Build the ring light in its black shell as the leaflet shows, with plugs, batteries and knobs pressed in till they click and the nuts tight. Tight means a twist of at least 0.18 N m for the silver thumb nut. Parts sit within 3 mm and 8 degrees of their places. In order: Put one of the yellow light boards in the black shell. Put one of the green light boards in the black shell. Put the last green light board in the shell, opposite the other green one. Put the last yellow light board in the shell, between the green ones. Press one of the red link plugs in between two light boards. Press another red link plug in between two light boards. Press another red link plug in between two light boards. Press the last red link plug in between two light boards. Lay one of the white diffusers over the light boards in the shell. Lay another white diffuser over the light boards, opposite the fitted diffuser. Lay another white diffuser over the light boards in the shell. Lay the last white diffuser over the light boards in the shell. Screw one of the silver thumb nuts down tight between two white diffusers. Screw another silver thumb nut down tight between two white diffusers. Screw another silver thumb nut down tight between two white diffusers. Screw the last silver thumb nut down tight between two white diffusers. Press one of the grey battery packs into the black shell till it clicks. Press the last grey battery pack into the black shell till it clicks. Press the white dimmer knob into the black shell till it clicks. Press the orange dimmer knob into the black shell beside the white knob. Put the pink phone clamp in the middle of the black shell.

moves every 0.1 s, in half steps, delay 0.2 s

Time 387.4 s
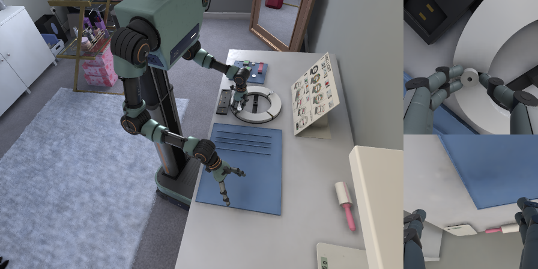C550 R513743376549583474547500588126t500425646i512574647m488574647e414683427 L533765516499600500568500573022t500521645i512481646m488481646e467682552

L497498501501388498500
L498498499501390498500i500499500
L497498501500390500500t500501500
L497498501498388499500
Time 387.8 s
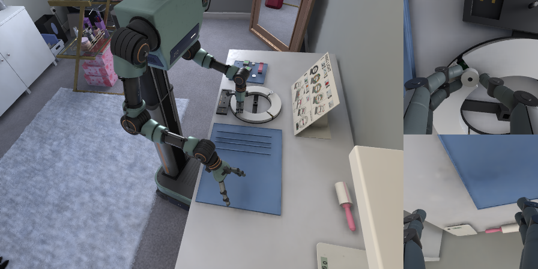C550 R513743376549583474547500588126t500425646i512574647m488574647e414683427 L533765516500600500502500600023t500521645i512480646m488480646e467682552

L500498500498388499500
L498500499500388500500
L499500502500388500500m500499500
L498498499500390500500
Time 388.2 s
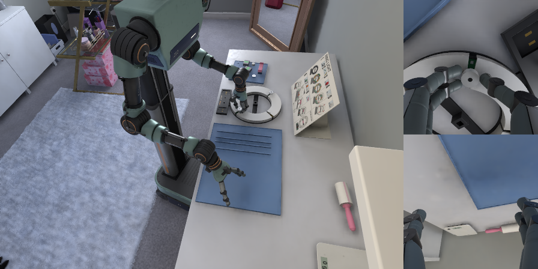C550 R513743376549583474547500588126t500425646i512574647m488574647e414683427 L533765516500600500421500561025t500522645i512480647m488480646e466682552

L498498499500390500500
L500498500500388500500
L500500500501388498500
L500500500501390498500
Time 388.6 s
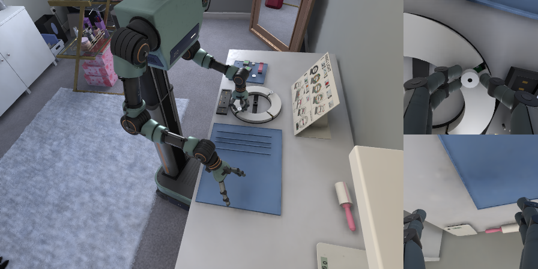C550 R513743376549583474547500588126t500425646i512574647m488574647e414683427 L533765516500600500401500483025t500522645i512480647m488479646e466682552

L500498500500390500500
L500498500500390500500
L500498500500388500500
L499500502500388500500
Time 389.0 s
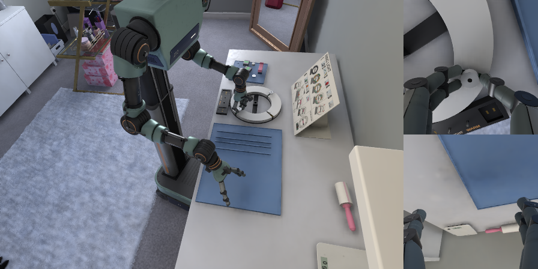C550 R513743376549583474547500588126t500425646i512574647m488574647e414683427 L533765516500600500445500416025t500522645i512480647m488479646e467682551

L499498502500390500500
L499498502501388498500
L499498502501390498500
L500500500500396500500
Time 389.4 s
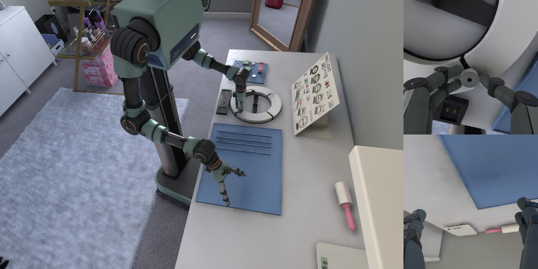C550 R513743376549583474547500588126t500425646i512574647m488574647e414683427 L533765516500600500525500403025t500522645i512480647m488479646e467682551

L500500500500436500500
L499498502500476500500
hold
hold
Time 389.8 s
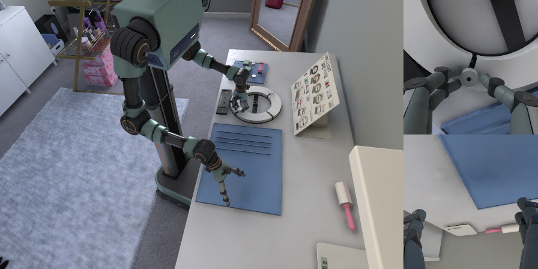C550 R513743376549583474547500588126t500425646i512574647m488574647e414683427 L533765516500600500574501433025t500522645i512480647m488479646e467682551

Lt500497500i500504500m500504500
Lt500496500i500505500m500505500
L500500500
Lt500496500i500501500m500505500
L500500500498502499500t500501500m500502500
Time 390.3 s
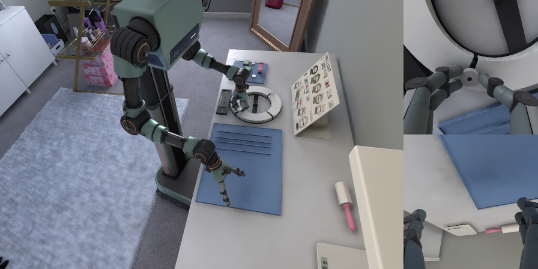C550 R513743376549583474547500588126t500425646i512574647m488574647e414683427 L533765516500600500575501434021t500520645i512482647m488482647e467682551

L499500502498522499500t500496499i500505499m500503499
L499500502500546500500t500492497i500509497m500507497
L500498500500578500500t500491497
L498498499500602500500t500491497
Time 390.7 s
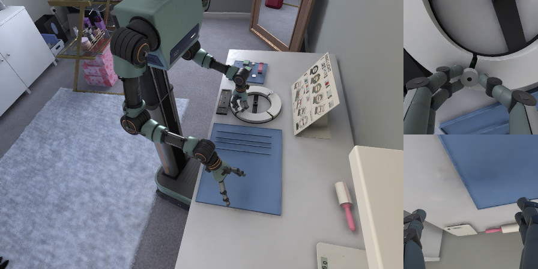C550 R512743376549583474547500588126t500425646i512574647m488574647e414683427 L533765516500600500571500429019t500519645i512482647m488484647e467682552

L497498501500614500500m500506498
L497498501500618500500t500491497i500508498m500507498
L497498501500618500500t500489496i500509497m500508497
L497498501498614499500t500488496i500510497m500509497
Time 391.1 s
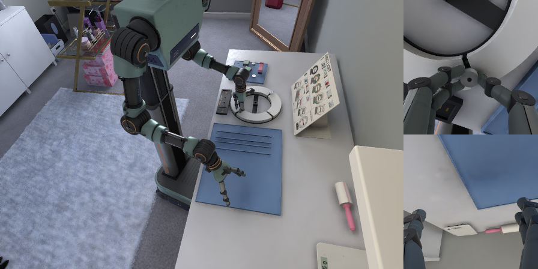C550 R513743376549583474547500588126t500425646i512574647m488574647e414683427 L533765516500600500498500400016t500517645i512484646m488485646e467682551

L499498502498618499500t500488495
L499498502500616500500i500510496
L499498502500616500500
L499498502500618500500
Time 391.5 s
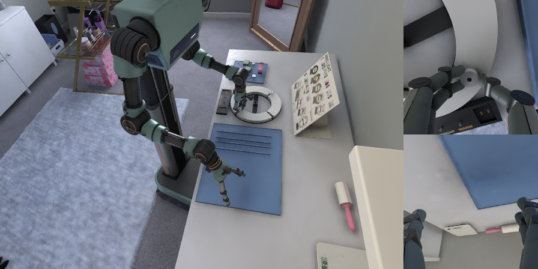C550 R513743376549583474547500588126t500425646i512574647m488574647e414683427 L533765516500600500430500429015t500517645i512484647m488485646e466682552

L499498502500616500500
L500498500500616500500
L500498500500618500500t500490496i500509497m500508497
L500498500500616500500t500488495m500509497
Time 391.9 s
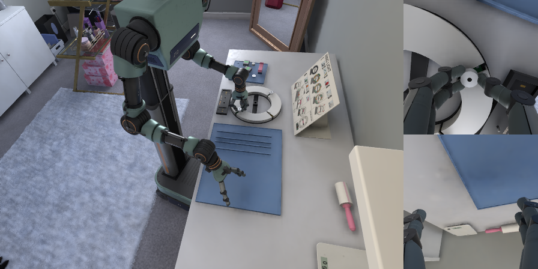C550 R513743376549583474547500588126t500425646i512574647m488574647e414683427 L533766516500600500402500518015t500517645i512484646m488485646e466682552

L500498500500618500500
L500498500500616500500
L500498500500616500500
L500498500500614500500
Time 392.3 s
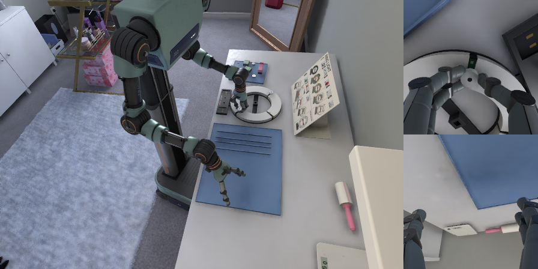C550 R513743376549583474547500588126t500425646i512574647m488574647e414683427 L533766517500600500451500587015t500517645i512485646m488485646e466682552

L500498500500618500500
L500498500500616500500
L500498500500618500500
L498498499500618500500
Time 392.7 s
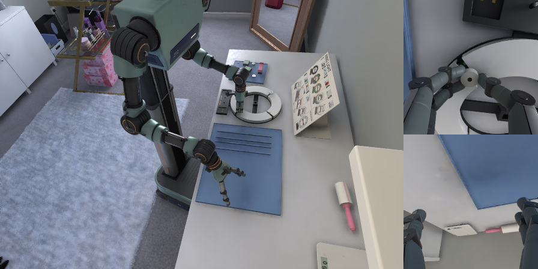C550 R513743376549583474547500588126t500425646i512574647m488574647e414683427 L533766517500600500533500594015t500517645i512484646m488485646e467682552

L498498499500616500500
L498498499500616500500
L498498499500616500500
L498498499500610500500
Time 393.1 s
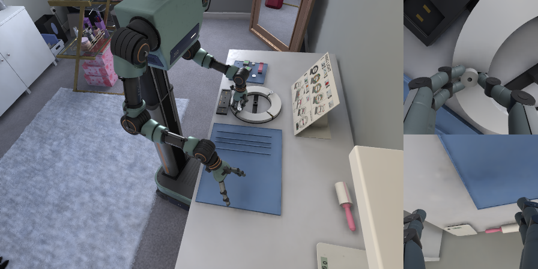C550 R513743376549583474547500588126t500425646i512574647m488574647e414683427 L533766516500600500593500536015t500517645i512484646m488485646e467682552

L498498499500570500500
hold
hold
hold
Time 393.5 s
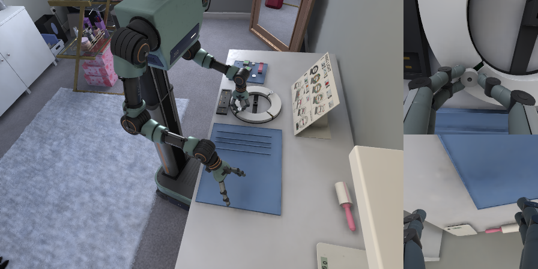C550 R513743376549583474547500588126t500425646i512574647m488574647e414683427 L533766516500600500596500473015t500517645i512484646m488485646e467682552

L497498501501496498500t500494498i500505499m500504499
L497498501501484498500t500501500i500501500m500501500
L499498502500448500500t500502500i500499500m500499500
L499500502500410500500t500502500i500497500m500497500
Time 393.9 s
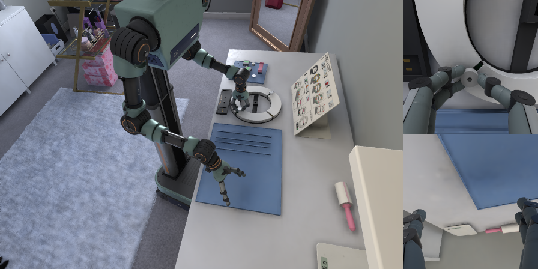C550 R513743376549583474547500588126t500425646i512574647m488574647e414683427 L533766516500600500597500474015t500517645i512484647m488485646e467682552

L499500502500392500500t500502500
L499498502500390500500i500498500
L499498502500390500500
L499500502500390500500i500499500m500498500
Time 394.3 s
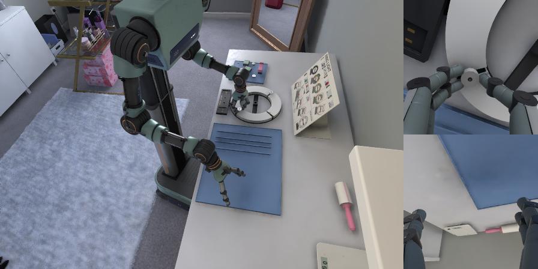C550 R513743376549583474547500588126t500425646i512574647m488574647e414683427 L533766516500600500591500541022t500521645i512481647m488482647e467682552

L499500502500390500500i500499500
L499498502501390498500m500498500
L497498501501390498500
L497498501498390499500
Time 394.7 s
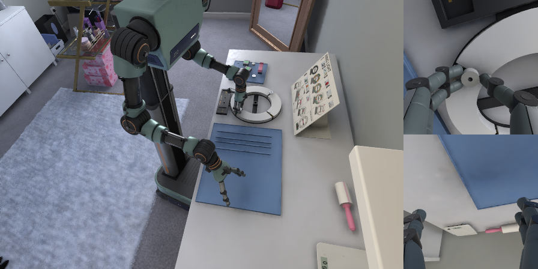C550 R513743376549583474547500588126t500425646i512574647m488574647e414683427 L533766516500600500532500595023t500521645i512480647m488481647e467682552

L497498501498388499500
L497500501500390500500
L497500501500388500500
L497498501500388500500
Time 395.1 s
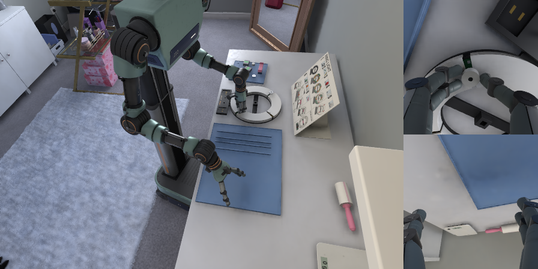C550 R513743376549583474547500588126t500425646i512574647m488574647e414683427 L533766516500600500452500588024t500521645i512480647m488480647e466682552

L498498499498388499500
L498498499498388499500
L498498499500390500500
L500498500500390500500
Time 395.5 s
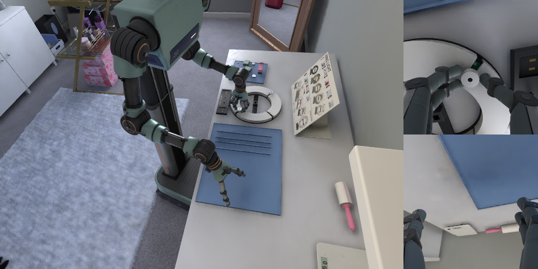C550 R513743376549583474547500588126t500425646i512574647m488574647e414683427 L533766516500600500403500524024t500521645i512480647m488480647e466682552

L500500500500390500500
L500500500500390500500
L500498500500388500500
L499498502500388500500
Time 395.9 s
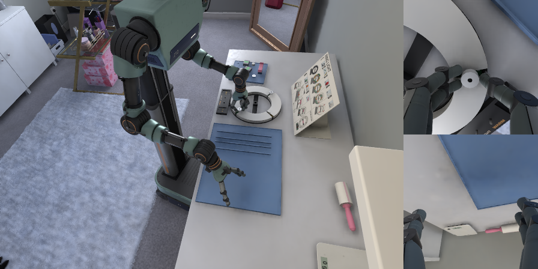C550 R513743376549583474547500588126t500425646i512574647m488574647e414683427 L533766516500600500417500445024t500521645i512480647m488480647e466682551

L499498502500388500500
L500500500501388498500
L500500500501388498500
L500498500498388499500
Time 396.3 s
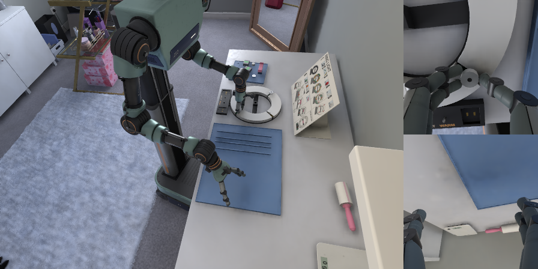C550 R513743376549583474547500588126t500425646i512574647m488574647e414683427 L533766516500600500484500401024t500521645i512480647m488480647e467682551

L499498502498390499500
L501498503500396500500
L499498502500434500500
L499500502500476500500
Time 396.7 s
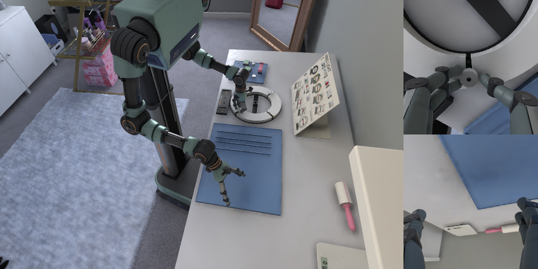C550 R513743376549583474547500588126t500425646i512574647m488574647e414683427 L533766516500600500562500421024t500521645i512480647m488480647e467682551

hold
hold
Lt500496500i500505500m500504500
Lt500495500i500506500m500505500
